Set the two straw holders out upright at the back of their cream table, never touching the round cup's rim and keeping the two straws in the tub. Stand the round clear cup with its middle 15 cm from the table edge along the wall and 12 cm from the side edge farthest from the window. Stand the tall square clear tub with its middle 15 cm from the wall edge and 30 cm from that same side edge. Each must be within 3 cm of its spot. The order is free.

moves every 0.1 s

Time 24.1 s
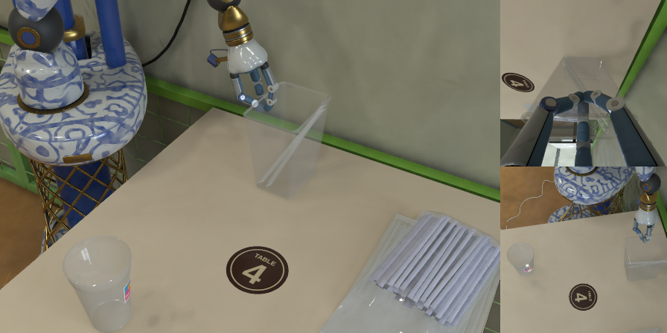C539 R506671516532593481584481551000t500494646i506503646m490505646e425558532

Rt500507495i488494491m514493491
R500498500t500494499i501502497m501500497
Rt500482501i516510500m488508500
Rt500477501i520513501m484510500
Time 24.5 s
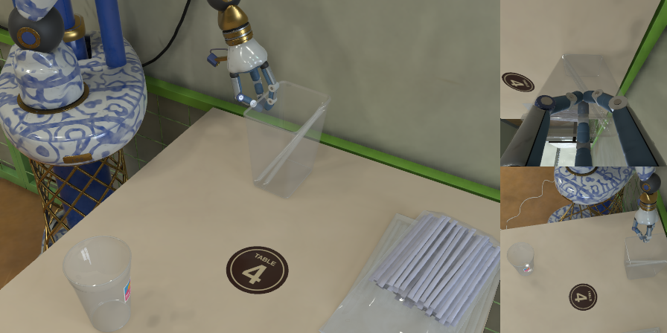C539 R506671516532593481584481551008t500487645i509504644m488507645e425558532

Rt500481501i519512502m483510501
Rt500491500i510506501m491505501
hold
R499499500
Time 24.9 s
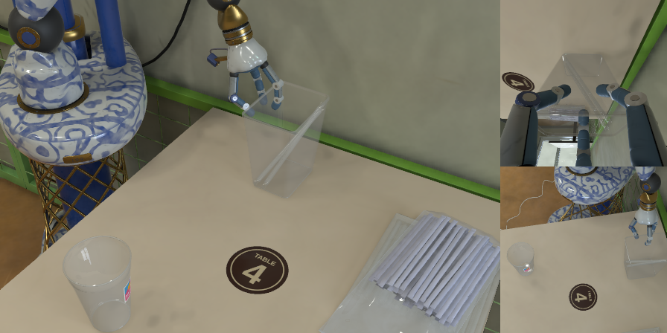C539 R506671516533593481584481551045t500469646i527515647m473516647e425558532

R498492501
R497483501
R495473501
R492466499
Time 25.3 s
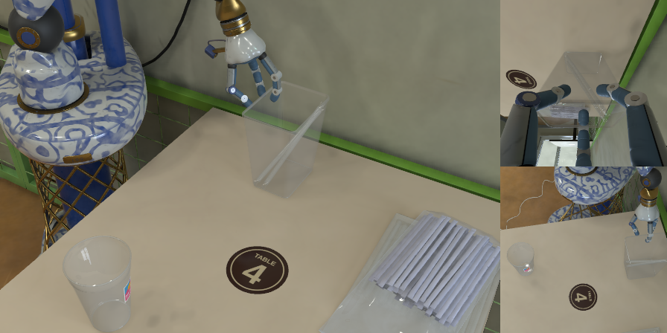C539 R505664517533593481584481551046t500469646i527515647m473516647e420556532

R484466489499500499500
R476469479498500497500
R470474470498499496500
R467478465498499496500t500497500i503502500m498501500
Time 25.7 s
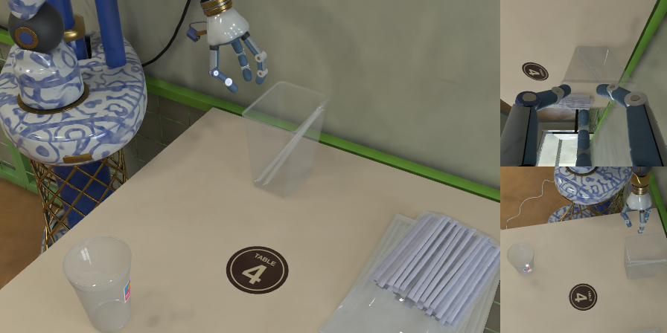C539 R496650508537591479583478552046t500469646i527515647m473516647e404550531

R465482462497500496500t500491500i508504500m493504500
R465484461497500496500t500486500i512507500m488507500
R464487461498500496500t500483500i515508500m485509500
R464490460498500496500t500483500i516509500m484509500
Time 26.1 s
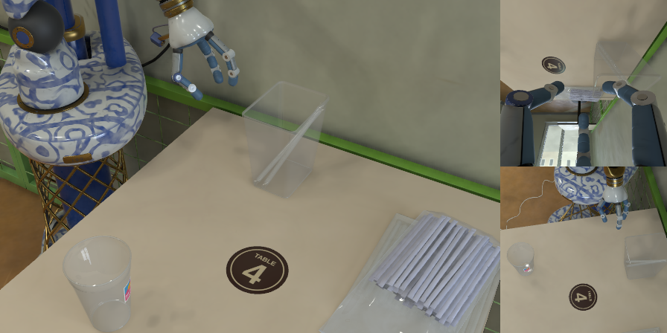C539 R481643492543587476581475553071t500456646i538521647m463522647e387549532

R464493460497499495500t500482500i516510500m484509500
R464496460497499495500t500482500i516510500m484509500
R463500460497500496500t500484500i516509499m484509499e476503494
R464504459497500496500t500483500i516509499m484509499
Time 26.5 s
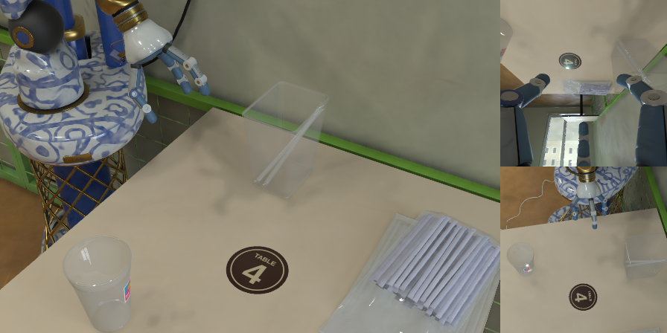C539 R465641474550583473578471555116t500433647i557533647m443533647e375549532

R464507459497499496500t500488501i514508500m486508500
R465509460497499495500t500493501i509505500m491505500
R465513460497499495500t500494499
R465516460497500496500t500496499
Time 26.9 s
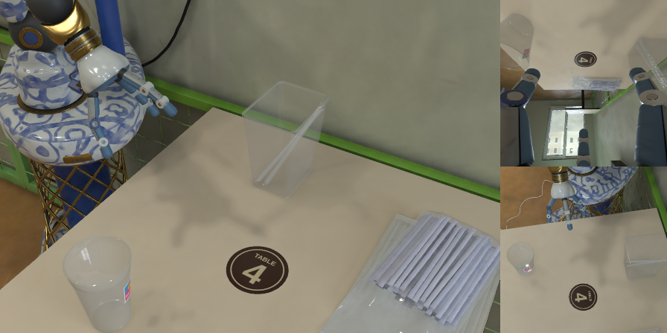C539 R450645457556577471575467557142t500420647i571541647m429541647e365552523

R466519460497500496500t500498499
R466522461497500496500
R467525463497500496500
R468525463496500496500
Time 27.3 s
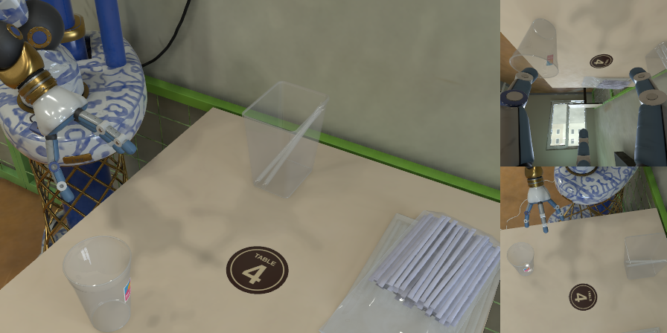C539 R435654440562572468572464559142t500418646i571541647m429541647e349562507

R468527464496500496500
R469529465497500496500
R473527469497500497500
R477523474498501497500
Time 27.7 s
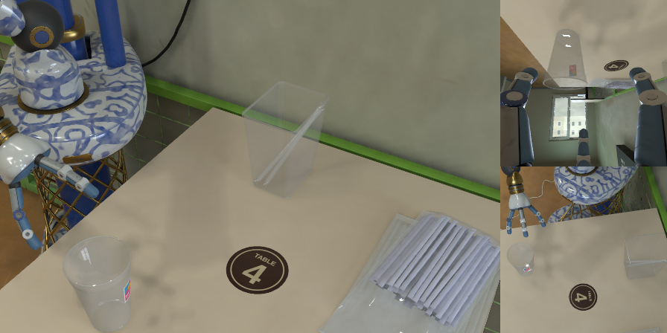C539 R422665425567566466569462562142t500418646i571541647m429541647e334579495

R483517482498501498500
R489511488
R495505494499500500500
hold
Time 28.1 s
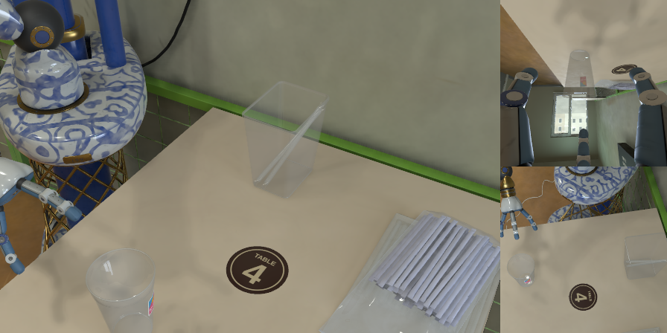C539 R417671419568564465568462562142t500418646i571541647m429541647e328587492

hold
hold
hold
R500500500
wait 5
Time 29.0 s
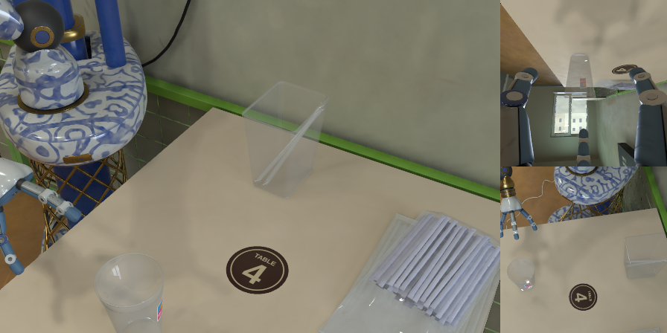C539 R417671419568564464569462562142t500418646i571541647m429541647e328587492

R506500496500502500500
R514500492500503500500
R523500487500505500500
R529501483500506499500
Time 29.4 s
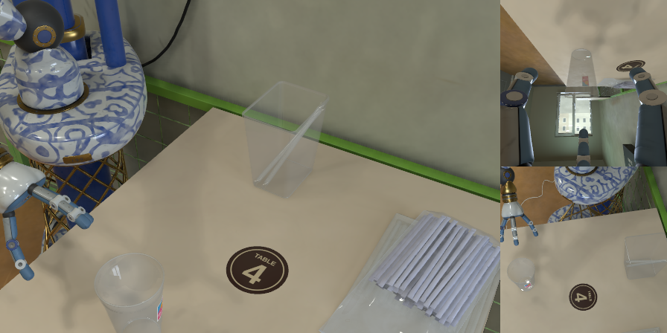C539 R424671415566564461572461558142t500418646i571541647m429541647e333586488

R533505481498506497500
R534510480495505493500
R531515481493503490500
R528518482492502488500
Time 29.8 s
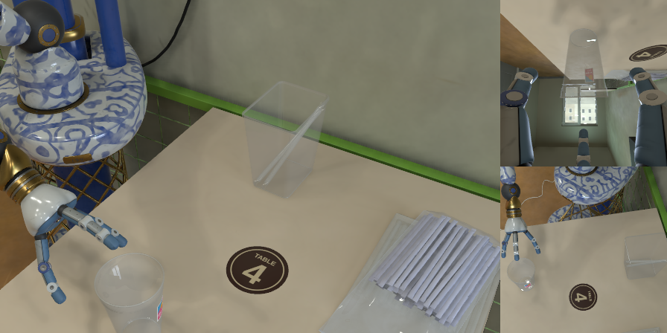C539 R438675406570553453570458557142t500418646i571541647m429541647e337595475

R525516484492501488500
R523513485493501491500
R522510485495500494500
R521508486497500495500t500504500i497499500m502499500
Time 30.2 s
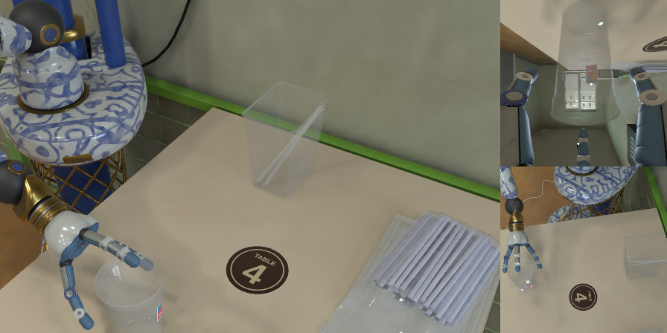C539 R448681399576541449565454561142t500418646i571541647m429541647e336617467

R517506489498500496500t500509500i493496500m507496500
R512504492t500512500i490494500m510494500
R507502496499501499500t500511500i490494500m509495500
Rt500508500i491495499m509495499
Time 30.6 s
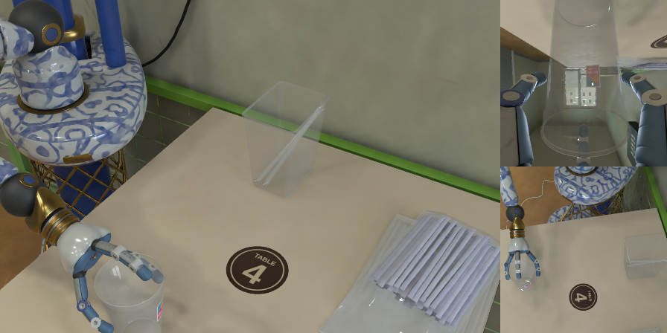C539 R452682396577537448564453561121t500432647i559534647m440534647e339624463

Rt500505500i491495500m509495500
R499499500t500504500i491495500m509495500
Rt500505500i496498500m504498500
Rt500507500i496498500m503498500
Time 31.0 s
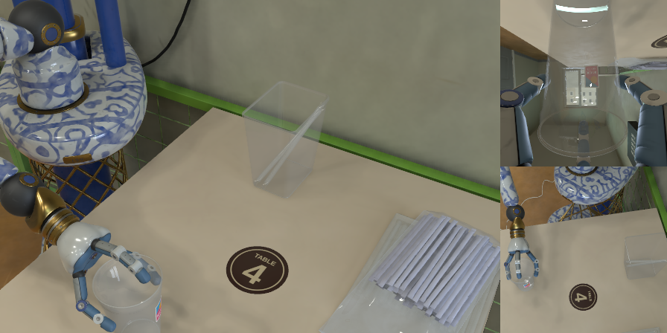C539 R452682396577537448564453561105t500437647i552531647m449530647e339624463

Rt500498500i497498500m502499500
Rt500500501i492494500m506496500
R500499500
R500492500t500508500i491493500m509495499
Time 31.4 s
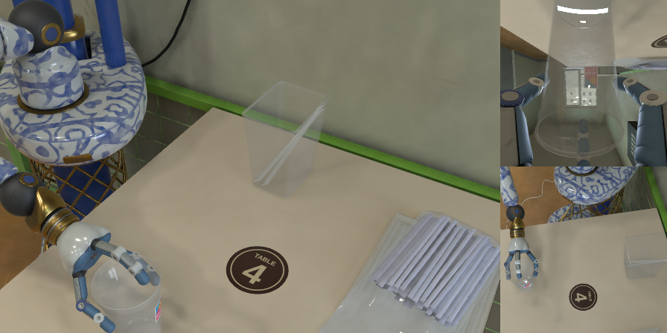C539 R452681396577537448564453561100t500435647i548529647m454526647e339624463

R500484500t500511500
R500482500t500511500i493493500m506497500e499486503
R500484500t500507500i495492500m501499500
R500490500t500504500i496492500m499501500
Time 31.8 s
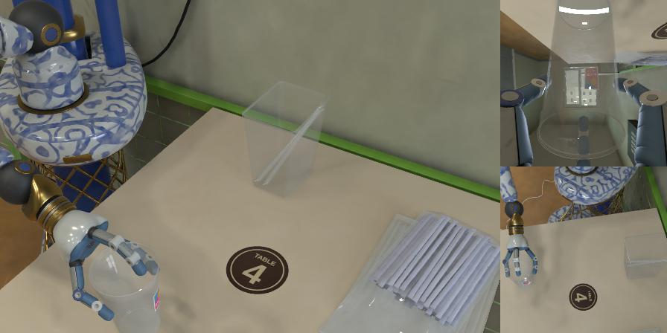C539 R452675396577537448564454561093t500438647i548530646m460523646e339619464

Rt500503500i497493500m497502500
Ri497494500m496502500
Rt500503500i497495500
R500500501500499500500i498496500m497502500
R501500507500497500500
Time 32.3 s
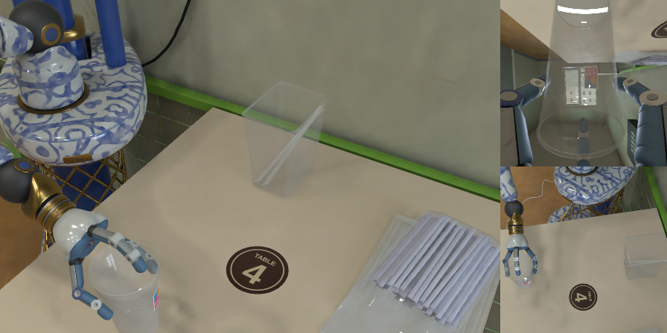C539 R452674396577537448564453561098t500437646i548529646m456525646e339618464

R503500515500495500500i498497500
R505499527500492500500
R508499537500489500500t500503500
R510499544500486500500
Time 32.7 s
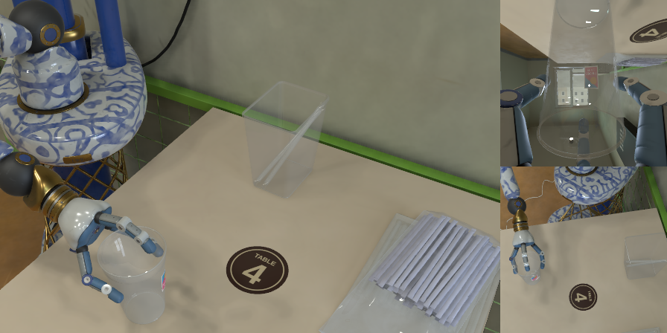C539 R455674407582538457557454568099t500437646i549529646m455526646e336618466

R510499549500484500500m499500500
R510499551500483499500
R511499551500483499500
R511499551500483500500
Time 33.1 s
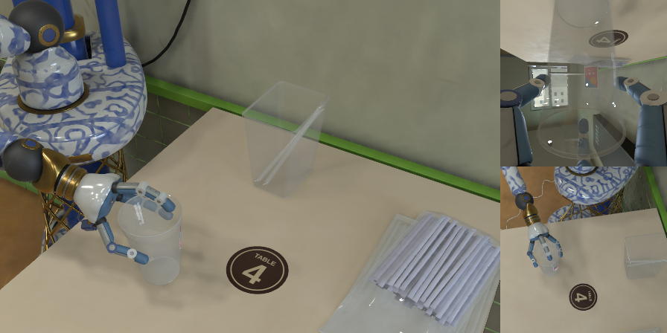C539 R460674429590537477539454579099t500437646i549529646m454526646e332621469

R511500551500483500500
R511499551500483500500
R511499551500484500500
R511499551500483500500
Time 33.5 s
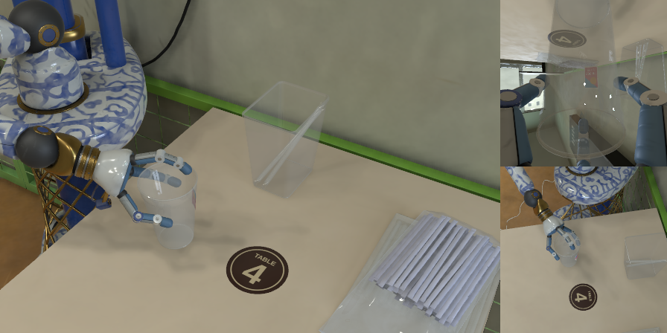C539 R465674452593538499520454587099t500437646i549529646m454526646e333622469

R511500551501483500500e510502492
R511500550501483500500e513500490
R511500551500484500500
R511499550500484500500
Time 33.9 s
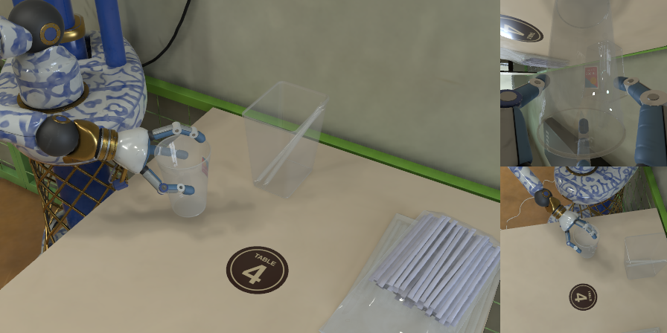C539 R470675474590538521499454589099t500437646i549529646m454526646e337622465

R512499550500483500500
R512500550500483500500
R511500551500484500500
R511500551500484500500
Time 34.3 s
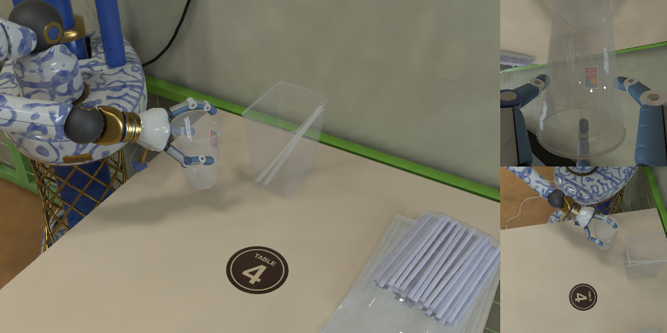C539 R475675497583538542477454586099t500437646i549529646m454526646e348622458

R511500551500484500500
R512501550501484500500
R511501549501484500500
R510502543500486500500
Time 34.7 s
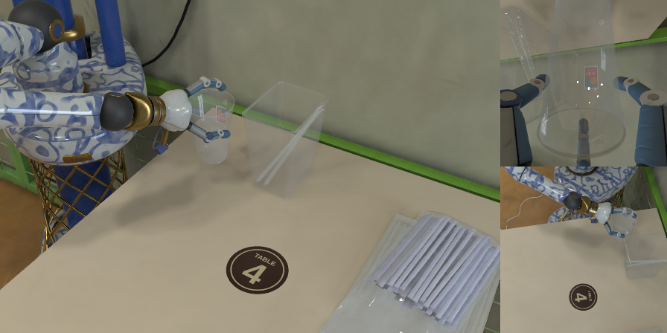C539 R480675519570537561458453578099t500437646i549529646m454526646e366623452

R508504536500489500500
R505508525500492500500
R503512514500495500500
R501514506e509509498
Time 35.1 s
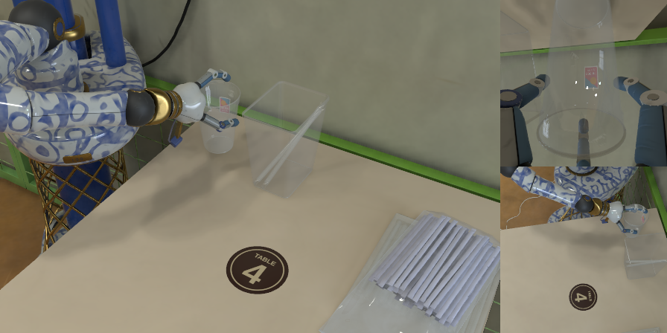C539 R482678531562537569448454572099t500437646i549529646m454526646e378626449

R500514502e505508499
R500508500e503504500
hold
hold
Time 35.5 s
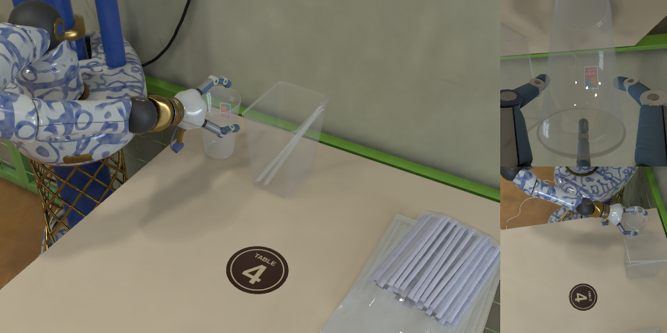C539 R482682531562537569448454572099t500437646i549529646m454526646e380629449

hold
hold
hold
Rt500501500i499498500
R499500499t500499500i500500501
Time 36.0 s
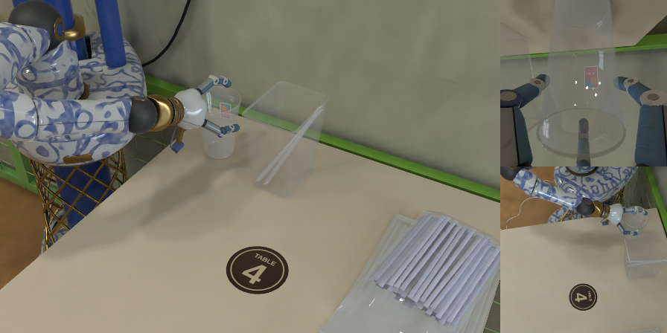C539 R482682531562538569448454572100t500436646i549529646m454526646e380628449

Ri501501500m499501500
Rt500499500i501501500m498501500
Rt500498500i502501500m497502500
Rt500497500i502501500m497502500
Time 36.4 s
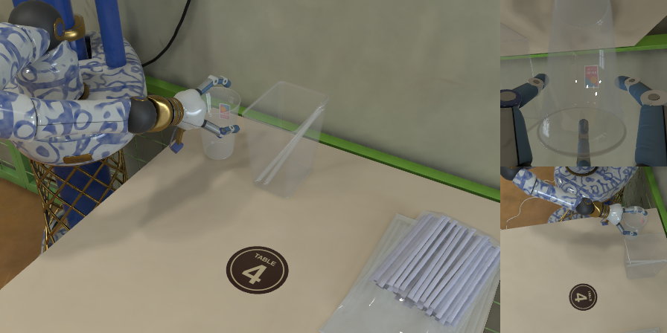C539 R482682531562538569448454572104t500435646i551531647m453527646e379628449

Rt500494500i507503500m489506500
R499499499t500491500i511505500m486508500
R495498494t500490501i514507500m483510500
R489496487t500492502i514508500m485509500
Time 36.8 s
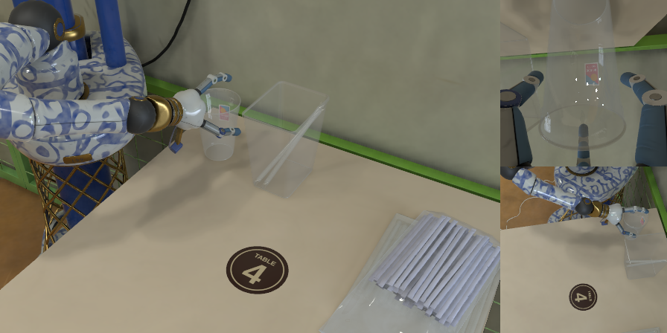C539 R481682530562538569448454572129t500425646i562536647m439535647e377628449

R482493479t500497502i509505500
R479490473498500501500t500495500
R483485469494500505500t500497499
R488480469490499509500e491441513
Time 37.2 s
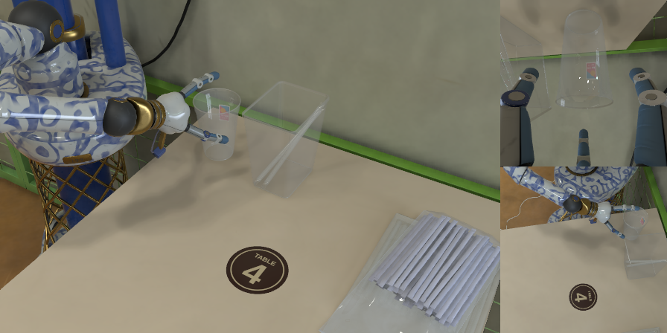C539 R473678519561542567450455574142t500418647i571541647m429541647e364621452

R494479473488499511500e503433516
R497481478488500511500e509440519
R500485483490500509500
R500490488494500506500
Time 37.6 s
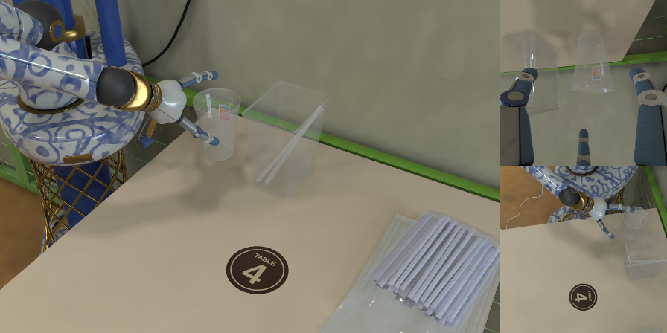C539 R471670509553562558456461581142t500418647i571541647m429541647e366596460

R500495495
R500498498499500500500
R500500500
hold
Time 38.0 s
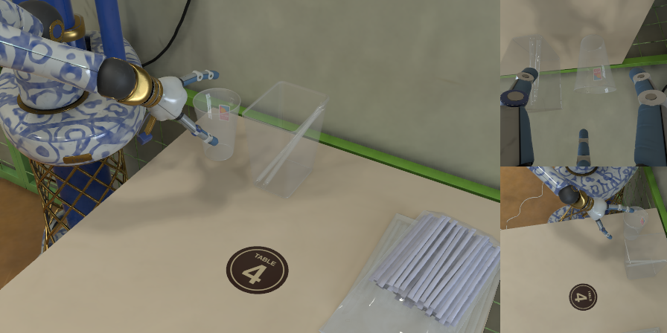C539 R471669508551564557457462582142t500418647i571541647m429541647e367593461

hold
hold
hold
hold
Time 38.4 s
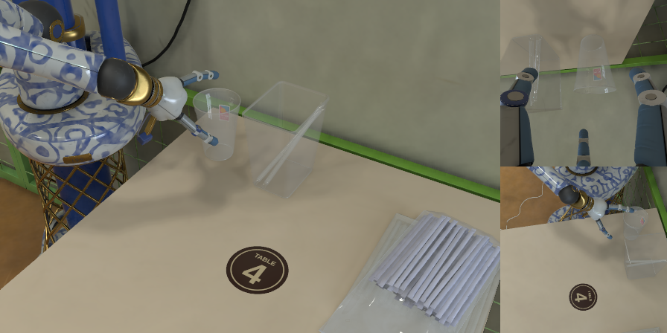C539 R471669508551564557457462582142t500418647i571541647m429541647e367593461

hold
hold
hold
hold
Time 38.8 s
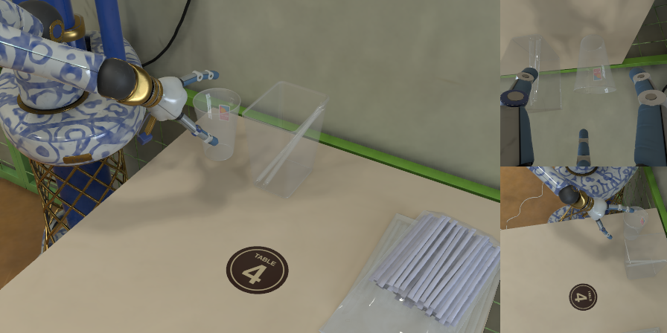C539 R471669508551564557457462582142t500418647i571541647m429541647e367593461

done
